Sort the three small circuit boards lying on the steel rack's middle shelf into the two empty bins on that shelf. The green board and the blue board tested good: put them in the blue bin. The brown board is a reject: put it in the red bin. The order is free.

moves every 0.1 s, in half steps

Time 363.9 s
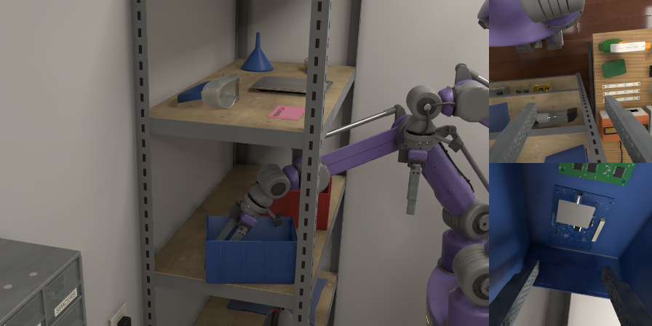C520 R487687599441581500510508401074e619614633 L602640569500600500474500403080e697610558

R485458497515482532500
R485456499515482532500
R488456500514484530500
R491456504513486526500
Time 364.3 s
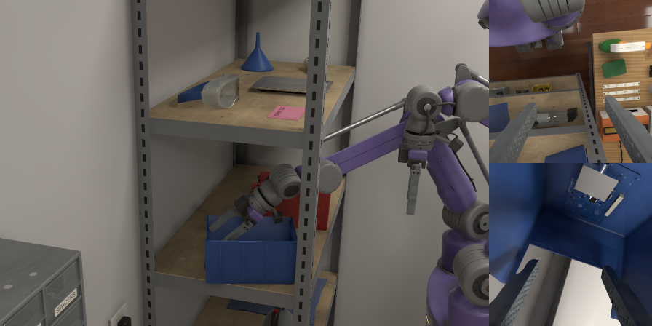C520 R484678598424565499520522404074e625609635 L602640569500600500474500403080e697610558

R499458506513488522500
R516460509510490518500
R533464512507492513506
R550470514504494507500
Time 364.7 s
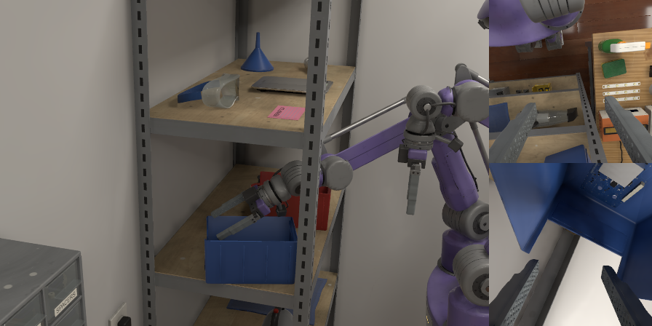C520 R487669600416555497523532408074e632605638 L602640569500600500474500403080e697610558

R565476517501496504500
R582480522496496499500
R597484525493498493500
R606490528490500490500
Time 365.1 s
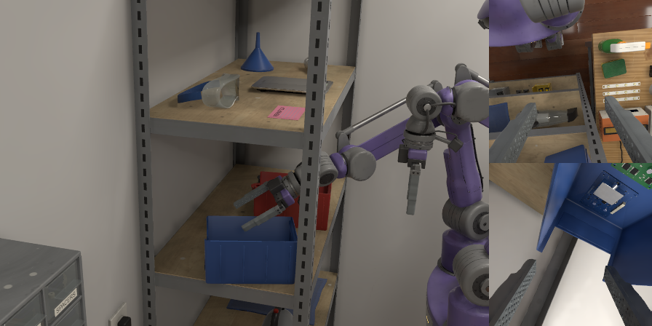C520 R504665605417555494526529408080e648598644 L602640569500600500474500403080e697610558

R610492527490502490500
R610494527489502488500
R609494525489502486500
R610494527489502484500
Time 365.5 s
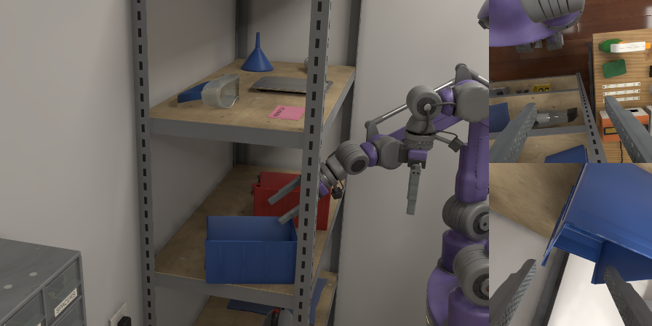C520 R528663610422561490527519406080e669595652 L602640569500600500474500403080e697610558

R610496527489502484500
R607498525489502484500
R600498522489504486500
R588496521491504487500
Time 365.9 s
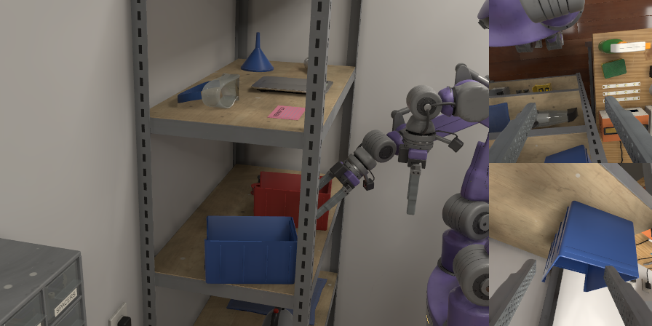C520 R548663615428568486527510404080e691598660 L602640569500600500474500403080e697610558

R577498517493502487500
R562498514494500489500
R551500512494502493500
R538500509497502495500
